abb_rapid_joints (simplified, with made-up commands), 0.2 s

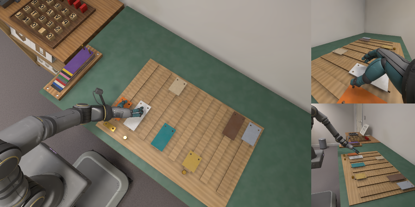R joints -6 17 2 130 71 -44 19, 520 -59 915, 71 3 -70, 14 -98 11, 65, tips 13 0 105, 18 78 106, 3 79 106. Torso joints 511. Base. Camera 331 -273 1702, 30 17 -94, 58 -81 4
MoveAbsJ [-5.6,17.4,1.6,130.5,70.5,-43.6,18.9], v10, fine, tool0;
g_MoveTo 65.4;
Set_thumb [12.7,0.5,104.5];
Set_index [18.1,78.2,105.7];
Set_middle [3.4,78.8,105.8];
Set_torso [511.0];
Set_base [0.0,0.0,0.0];

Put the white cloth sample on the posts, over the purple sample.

MoveAbsJ [-2.3,19.7,-0.7,132.2,60.2,-42.4,27.1], v200, fine, tool0;
g_MoveTo 65.6;
Set_thumb [12.8,0.3,104.5];
Set_index [18.1,78.4,105.7];
Set_middle [3.4,78.6,105.8];
Set_base [-0.1,0.2,0.0];
